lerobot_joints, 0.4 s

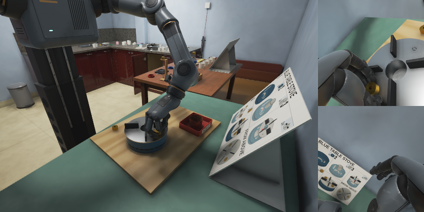R joints 110 35 -66 66 -103 90 -126, 598 69 558, 0 0 -100, 100 0 0, 96, tips 17 -13 122, 29 106 123, 6 107 125, -18 107 121. L joints 82 24 -125 52 -6 49 68, 563 -14 81, 0 0 -100, 33 94 0, 24, tips 18 -26 123, 25 -67 124, 6 -67 124, -13 -41 58. Torso joints 779. Camera 823 -386 424, -50 73 -47, 83 56 -1
{"right_j1.pos": 110.4, "right_j2.pos": 35.1, "right_j3.pos": -65.6, "right_j4.pos": 66.2, "right_j5.pos": -103.3, "right_j6.pos": 90.0, "right_j7.pos": -126.0, "right_grip.pos": 100, "right_thumb_x.pos": 16.8, "right_thumb_y.pos": -12.7, "right_thumb_z.pos": 121.9, "right_index_x.pos": 29.1, "right_index_y.pos": 106.0, "right_index_z.pos": 123.5, "right_middle_x.pos": 5.6, "right_middle_y.pos": 107.0, "right_middle_z.pos": 124.6, "right_ring_x.pos": -18.0, "right_ring_y.pos": 106.8, "right_ring_z.pos": 121.1, "left_j1.pos": 81.5, "left_j2.pos": 24.1, "left_j3.pos": -124.7, "left_j4.pos": 52.4, "left_j5.pos": -5.8, "left_j6.pos": 49.3, "left_j7.pos": 67.7, "left_grip.pos": 25, "left_thumb_x.pos": 17.9, "left_thumb_y.pos": -26.2, "left_thumb_z.pos": 122.9, "left_index_x.pos": 25.3, "left_index_y.pos": -66.7, "left_index_z.pos": 124.4, "left_middle_x.pos": 5.6, "left_middle_y.pos": -67.0, "left_middle_z.pos": 124.2, "left_ring_x.pos": -13.4, "left_ring_y.pos": -41.3, "left_ring_z.pos": 57.7, "t1.pos": 779.3}

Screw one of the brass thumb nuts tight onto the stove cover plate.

{"right_j1.pos": 110.4, "right_j2.pos": 35.1, "right_j3.pos": -65.6, "right_j4.pos": 66.3, "right_j5.pos": -103.3, "right_j6.pos": 90.1, "right_j7.pos": -125.9, "right_grip.pos": 100, "right_thumb_x.pos": 16.8, "right_thumb_y.pos": -12.7, "right_thumb_z.pos": 121.9, "right_index_x.pos": 29.1, "right_index_y.pos": 105.9, "right_index_z.pos": 123.5, "right_middle_x.pos": 5.6, "right_middle_y.pos": 107.0, "right_middle_z.pos": 124.6, "right_ring_x.pos": -18.0, "right_ring_y.pos": 106.8, "right_ring_z.pos": 121.1, "left_j1.pos": 85.0, "left_j2.pos": 33.2, "left_j3.pos": -123.9, "left_j4.pos": 71.1, "left_j5.pos": -5.1, "left_j6.pos": 26.5, "left_j7.pos": 83.8, "left_grip.pos": 25, "left_thumb_x.pos": 18.1, "left_thumb_y.pos": -26.2, "left_thumb_z.pos": 123.0, "left_index_x.pos": 25.0, "left_index_y.pos": -66.2, "left_index_z.pos": 124.4, "left_middle_x.pos": 5.6, "left_middle_y.pos": -66.4, "left_middle_z.pos": 124.1, "left_ring_x.pos": -13.5, "left_ring_y.pos": -41.0, "left_ring_z.pos": 57.2, "t1.pos": 779.3}
